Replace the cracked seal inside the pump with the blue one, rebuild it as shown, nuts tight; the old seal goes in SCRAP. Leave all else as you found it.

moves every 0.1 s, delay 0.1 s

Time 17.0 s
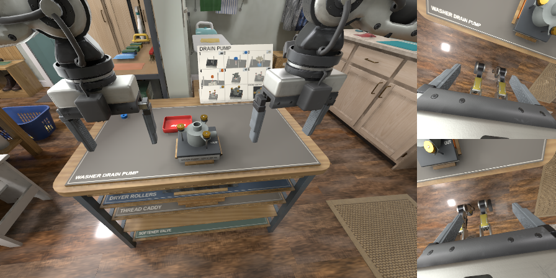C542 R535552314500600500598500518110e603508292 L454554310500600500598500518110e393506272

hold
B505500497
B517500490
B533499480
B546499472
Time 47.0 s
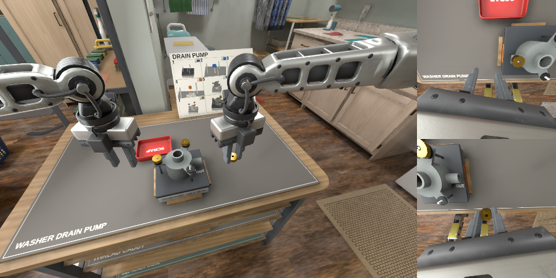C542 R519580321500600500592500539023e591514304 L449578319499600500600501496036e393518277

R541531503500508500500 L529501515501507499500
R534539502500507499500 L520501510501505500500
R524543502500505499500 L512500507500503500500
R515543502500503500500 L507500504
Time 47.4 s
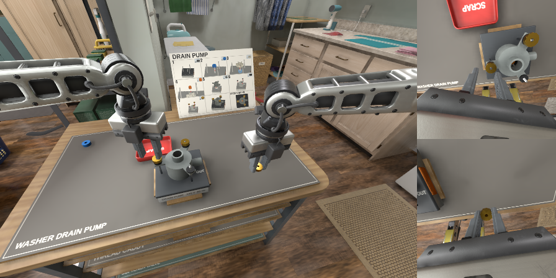C542 R536595322500600500596500527023e601522297 L460579325499600500599501486036e402518283

R508536501500502500500
R503527500
R500516500
R500509500
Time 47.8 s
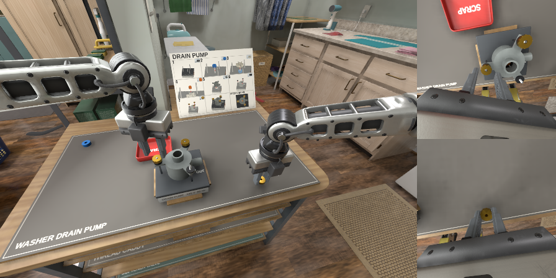C542 R539609322500600499597500525023e601528298 L461579325500600500599500486036e402518284

hold
hold
hold
R500501500500500500513 L500504500
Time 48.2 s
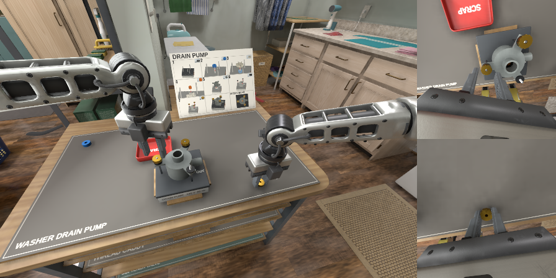C542 R539611322500600500597500525023e601528298 L461579325500600500599500486036e402518284

L500508500
L500512500
R500499500 L500514500
R500495500 L500511500
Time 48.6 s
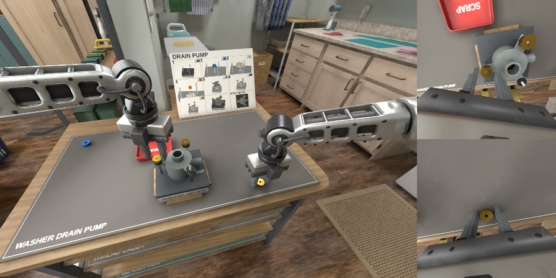C542 R539611322500600500597500525036e601528298 L461583325500600500599500486036e402521284

R500490500 L500506500
R500482500e503490497 L500503500
R500473500e504485496 L500501500500500500464
R501463501
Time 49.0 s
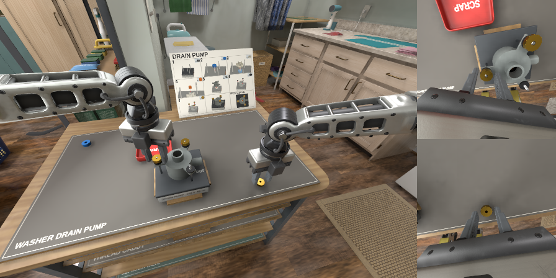C543 R539603322500600500597500525036e602524297 L461585325500600500599500486027e402522284

R502458502
R505459503 L500500500
R507463505 L500500500500496500500
R509474507500500500500 L500500500500478500500
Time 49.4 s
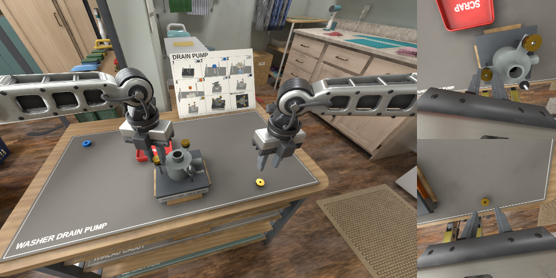C542 R541586324500600500597500525036e605519293 L461586325500600500599500488023e403522284

R509484507 L500500500500457500500
R507493506 L500500500500447500500
R505497504 L500500500500446500500
L500500500500446500500e500494499
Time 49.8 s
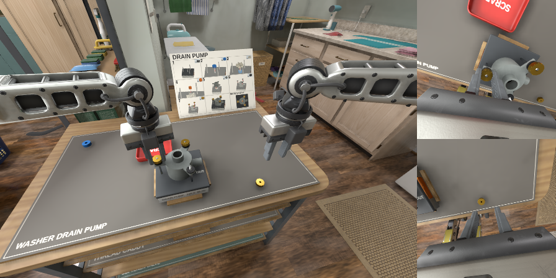C542 R544581326500600500597500525036e607518291 L461586325500600500583500556023e402522284

L500500500500446500500
L500500500500446500500
L500500500500446500500
L500500500500445500500
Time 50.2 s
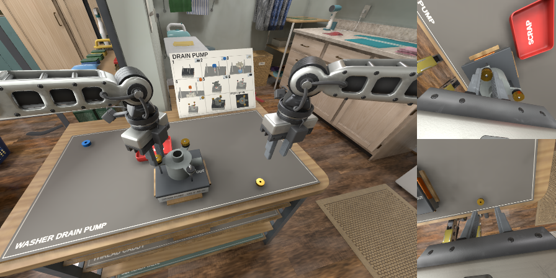C542 R544581326500600500597500525036e607518291 L461585325500600500517500599023e403519284

L499500500500445500500
L499500500500446500500e500494499
L499500499500446500500
L500500499500446500500
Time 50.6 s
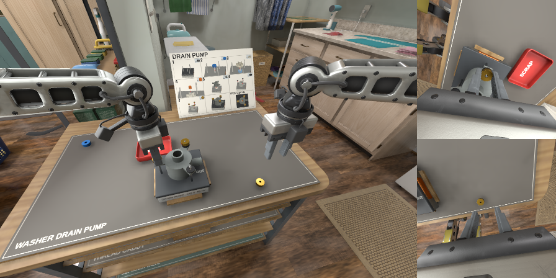C542 R544581326500600500597500525036e607518291 L461585325500600500440500580023e403518284

R500500500 L500500499500446500500
L500500499500446500500
L500500499500446500500e502494500
L500500499500446500500
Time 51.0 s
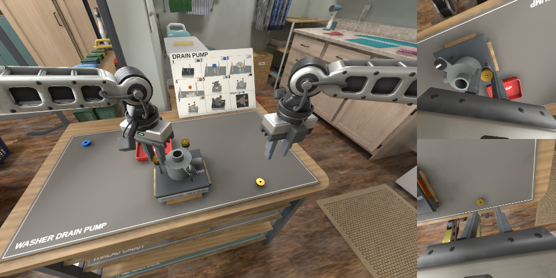C542 R544581326500600500597500525036e607518291 L461585325500600500401500512023e403516284

L500500499500445500500
L500500499500445500500
L500500499500446500500
L500500499500446500500e501493499
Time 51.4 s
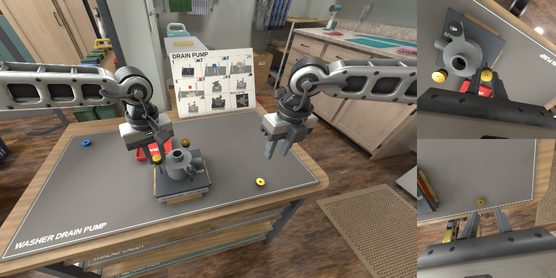C542 R544581326500600500597500525036e607518291 L461585325500600500424500435023e404514284

L500500499500446500500
L500500499500446500500
L500500499500449500500
L500500499500468500500
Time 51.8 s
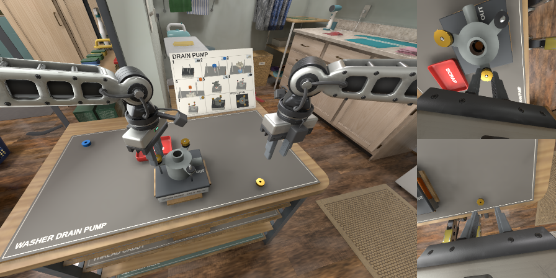C542 R544581326500600500597500525036e607518291 L461585325500600500492500400023e405512284

hold
L500500500500498500500
hold
hold
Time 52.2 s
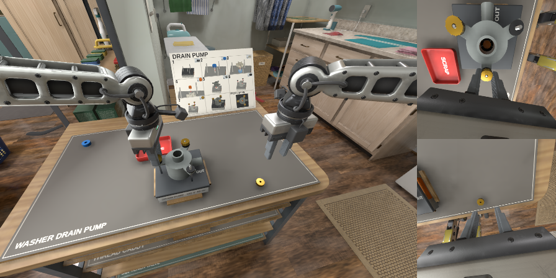C542 R544581326500600500597500525036e607518291 L461585325500600500503500400023e405511284

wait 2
L500500500500503500510
L500500500500508500500
L500500500500526500500
L500500500500545500500e499502500
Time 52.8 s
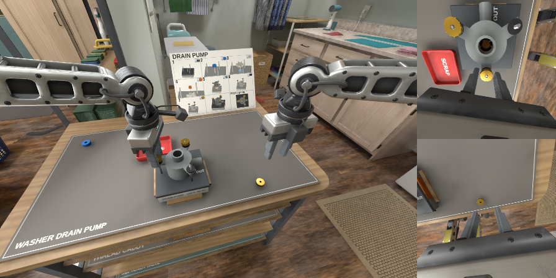C542 R544581326500600500597500525036e607518291 L461585325500600500493500400033e405512284

L500500500500554500500
L500500500500555500500
L500501500500555500500
L500500500500555500500
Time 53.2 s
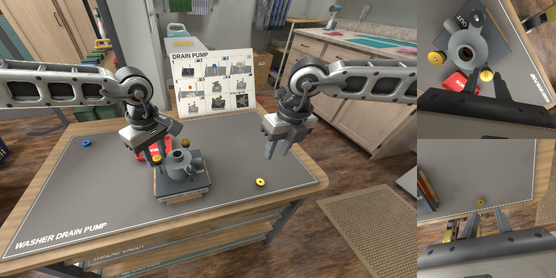C542 R544581326500600500597500525036e607518291 L461585325500600500424500435033e404514284

L500500500500555500500
L500500500500555500500
L500500500500555500500e501502501
L500500500500555500500
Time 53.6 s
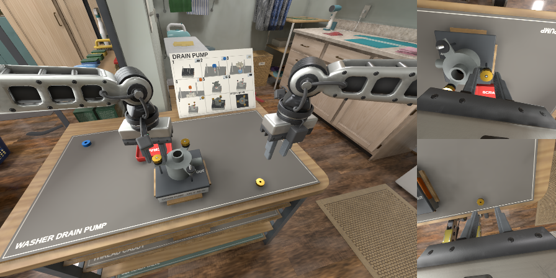C542 R544581326500600500597500525036e607518291 L461585325500600500401500512033e403516284

L501500501500555500500
L500501500500555500500
L500500500500556500500
L500500500500556500500
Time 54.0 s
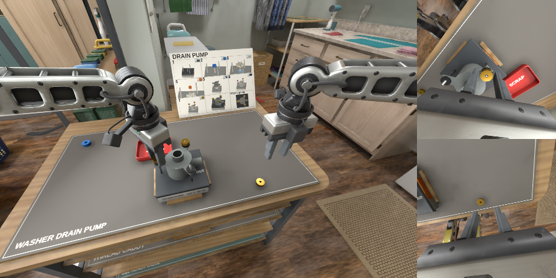C542 R544581326500600500597500525036e607518291 L461585325500600500442500581033e403518284

L500500500500555500500e500500500
L500500500500555500500
L500500500500555500500
L500501500500555500500
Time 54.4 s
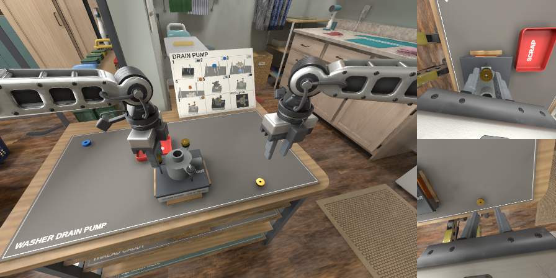C542 R544581326500600500597500525036e607518291 L461585325500600500521500598033e403519284

L500500500500555500500
L500500500500555500500
L500500500500555500500
L500500500500555500500e500500500
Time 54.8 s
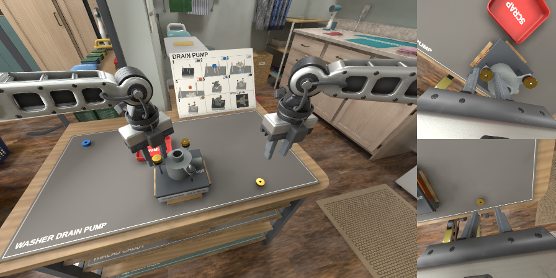C542 R544581326500600500597500525036e607518291 L461585325500600500586500551033e402521284

L500500500500555500500
L500500500500555500500
L499500500500555501500
L499500500500552501500
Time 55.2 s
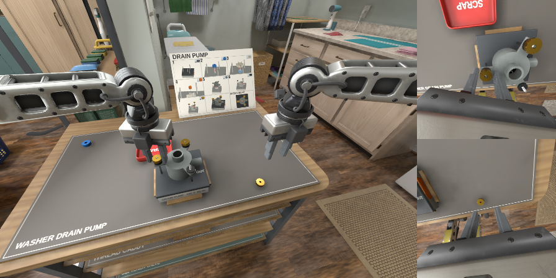C542 R544581326500600500597500525036e607518291 L461585325500600500596500472033e402522284

L501500500500533500500
hold
hold
hold
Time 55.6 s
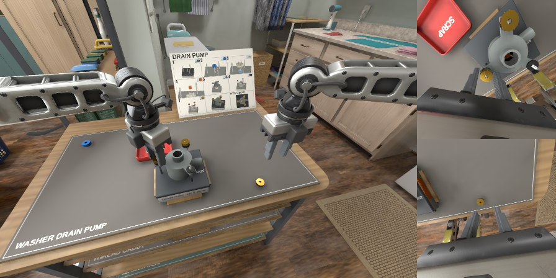C542 R544581326500600500597500525036e607518291 L461585325500600500578500437033e402523284

L500500500500500500467
hold
hold
hold
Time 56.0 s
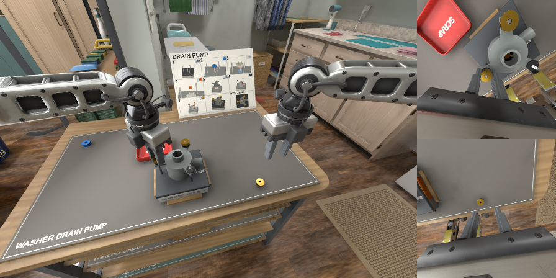C542 R544581326500600500597500525036e607518291 L461585325500600500577500437023e402523284

L500500500500487500500
L500500500500465500500e501495500
L500500500500450500500
L500500500500445500500
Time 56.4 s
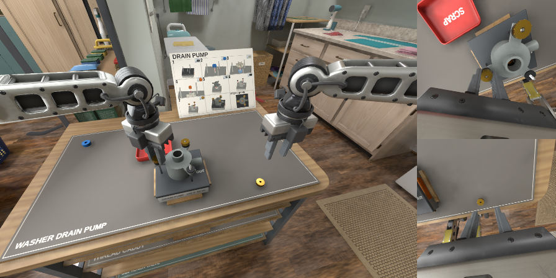C542 R544581326500600500597500525036e607518291 L461585325500600500597500476023e403521284

L500500500500445500500
L500500500500445500500
L500500500500444500500
L500500500500444500500e501495500
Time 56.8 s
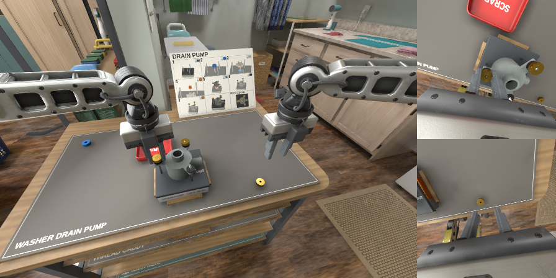C542 R544581326500600500597500525036e607518291 L461585325500600500583500556023e403521284

L500500500500444500500
L500500500500444500500
L500500500500445500500
L500500500500445500500
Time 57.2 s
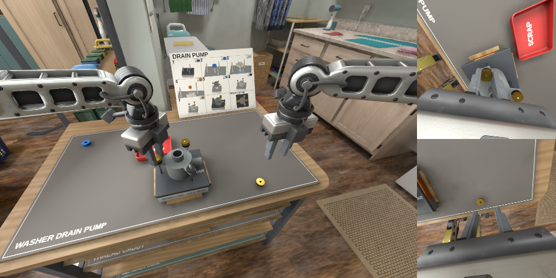C542 R544581326500600500597500525036e607518291 L461585325500600500515500599023e403519284

L500500500500444500500
L500500500500444500500e502492500
L500500500500444500500
L500500501500444500500
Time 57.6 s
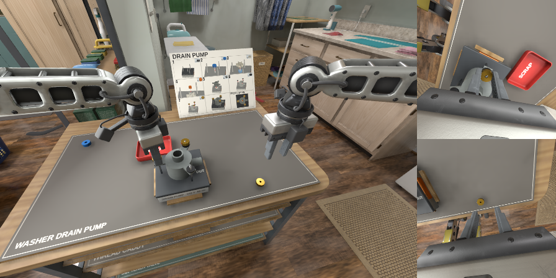C542 R544581326500600500597500525036e607518291 L461585325500600500436500577023e403517284

L500500501500445500500
L500500501500445500500
L500500501500444500500
L500500501500444500500
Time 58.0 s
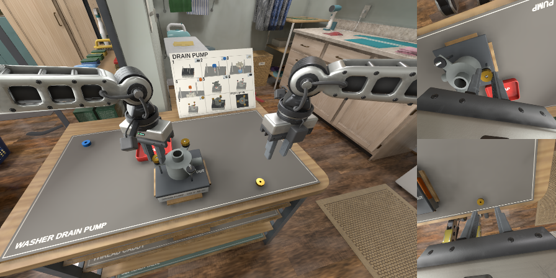C542 R544581326500600500597500525036e607518291 L461585325500600500400500505023e403516284

L500500501500444500500
L500500501500444500500e503492500
L500500501500444500500
L500500501500444500500
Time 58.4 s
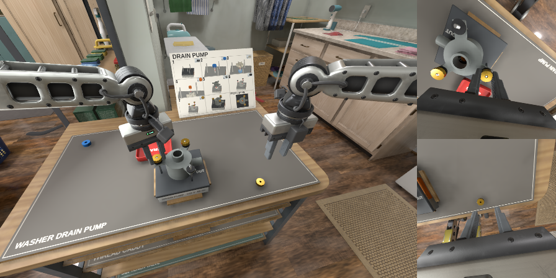C542 R544581326500600500597500525036e607518291 L461585325500600500429500429023e404513284

L500500501500445500500
L500500501500445500500
L500500500500457500500
L500500500500479500500
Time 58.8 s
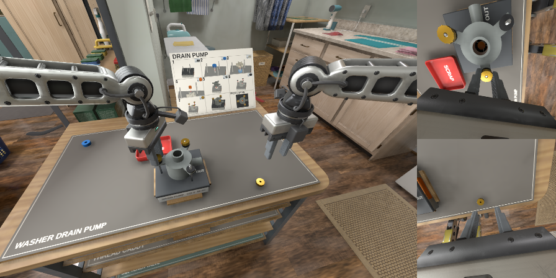C542 R544581326500600500597500525036e607518291 L461585325500600500497500400023e405512284

L500500500500494500500
hold
hold
L500500500500503500510
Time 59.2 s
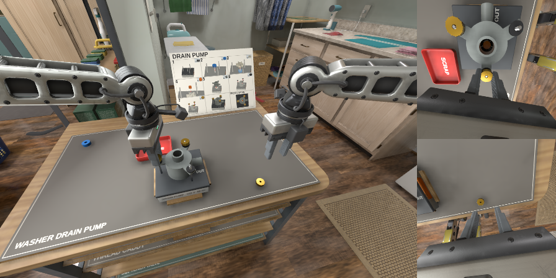C542 R544581326500600500597500525036e607518291 L461585325500600500503500400023e405511284

L500500500500508500500
L500500500500526500500
L500500500500545500500
L499500500500553500500e500503501
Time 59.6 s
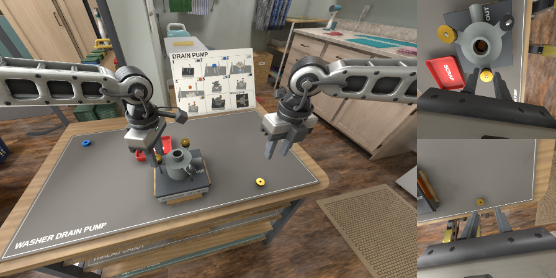C542 R544581326500600500597500525036e607518291 L461585325500600500466500406033e405513284

L499500500500555500500
L500500500500555500500
L500500500500555500500
L500500500500555500500
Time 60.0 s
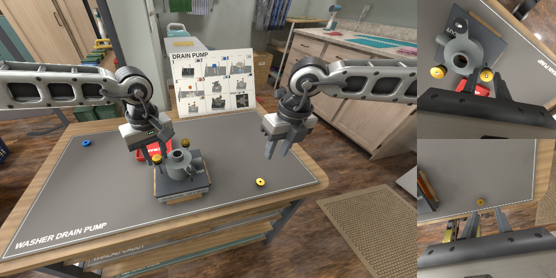C542 R544581326500600500597500525036e607518291 L461585325500600500408500461033e404515284

L500500500500555500500
L500500500500555500500
L500500500500555500500e499503500
L500500500500556500500
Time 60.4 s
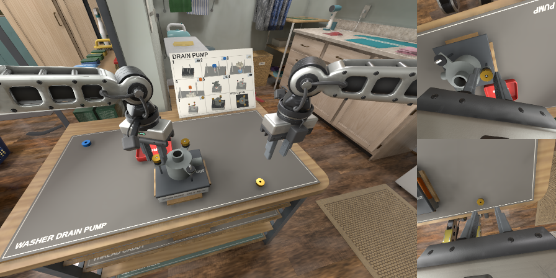C542 R544581326500600500597500525036e607518291 L461585325500600500409500542033e403517284

L500500500500556500500
L500500500500555500500
L500500500500555500500e500501500
L500501500500555500500
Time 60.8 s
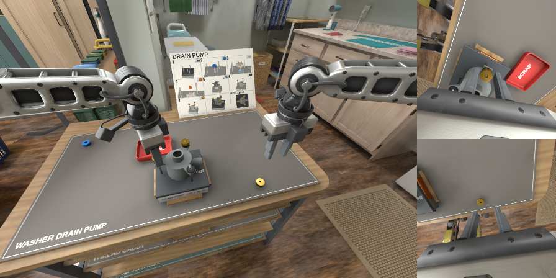C542 R544581326500600500597500525036e607518291 L461585325500600500470500595033e403518284

L500500500500555500500
L500500500500555500500
L500500500500555500500
L500500500500555500500
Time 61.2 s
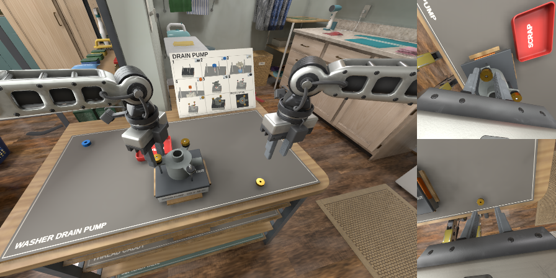C542 R544581326500600500597500525036e607518291 L461585325500600500549500587033e403520284

L500500500500555500500e500500500
Re499496500 L500500500500555500500
L500500500500555500500
L500500500500555500500
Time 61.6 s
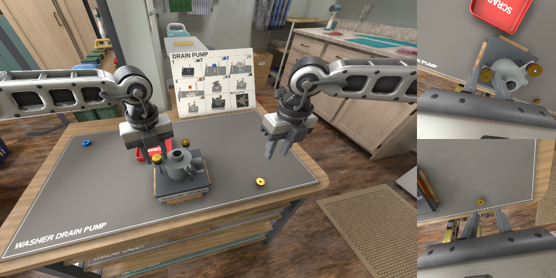C542 R544581326500600500597500525036e607517291 L461585325500600500597500523033e402521284

L500500500500555500500
L500500500500555501500
L500500500500552501500
L500500500500533500500
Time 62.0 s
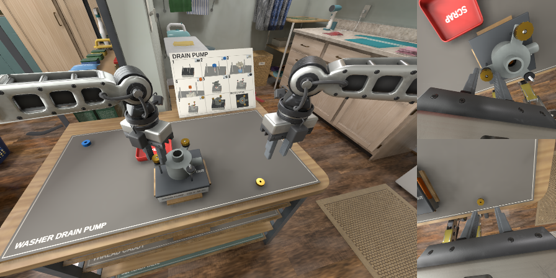C542 R544581326500600500597500525036e607517291 L461584325500600500584500445033e402522284

hold
hold
hold
L500500500500500500467
hold
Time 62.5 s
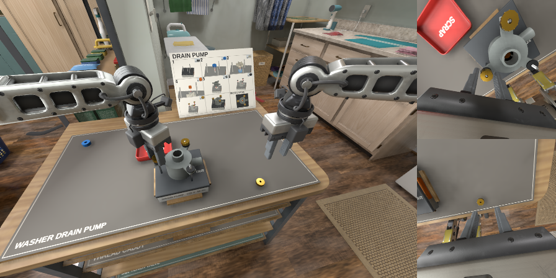C542 R544581326500600500597500525036e607517291 L461585325500600500578500437033e402523284

hold
hold
L500500501500487500500e502496501
L500500501500465500500
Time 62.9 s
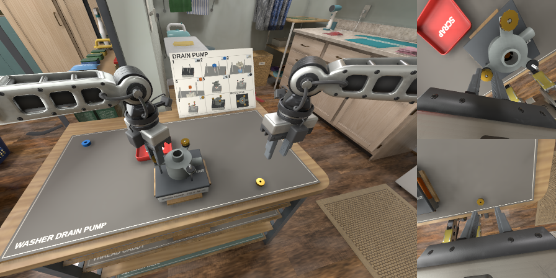C542 R544581326500600500597500525036e607517291 L461585325500600500582500443023e402522284

L500500501500450500500
L500500501500445500500
L500500501500444500500
L500500501500444500500e501495500
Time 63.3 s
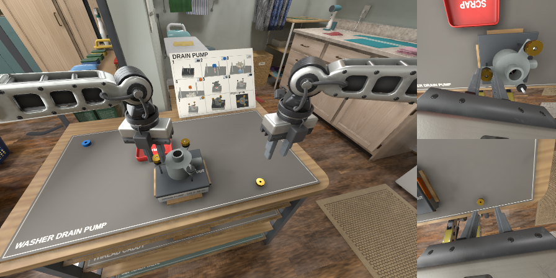C542 R544581326500600500597500525036e607517291 L461585325500600500599500517023e402522284

L500500501500444500500
L500500501500444500500
L500500501500444500500
L500500500500444500500
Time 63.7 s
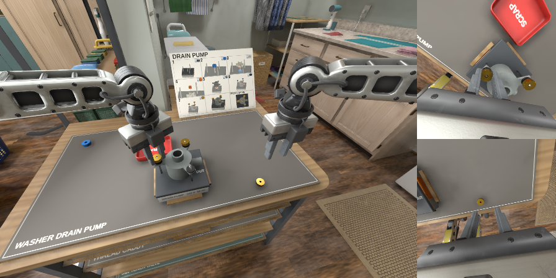C542 R544581326500600500597500525036e607517291 L461585325500600500553500585023e403520284

L500500500500444500500e501495500
L500500500500445500500
L500500500500445500500
L500500500500444500500
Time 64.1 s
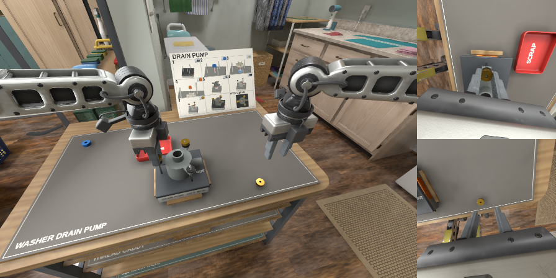C542 R544581326500600500597500525036e607517291 L461585325500600500474500596023e403519284

L500500500500444500500
L500500500500445500500e500495499
L500500500500445500500
L500500500500444500500
